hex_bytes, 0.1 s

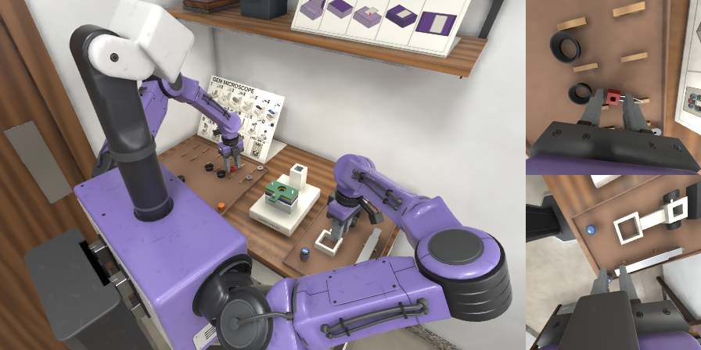R 209 640 525, 0 100 0, 72 0 70, 22. L -133 783 993, -1 100 -1, 83 1 56, 36. Base. Camera 812, 0 64 77, 100 0 0

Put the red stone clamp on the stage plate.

800800800800800800C34800800800800800800FF0800800800
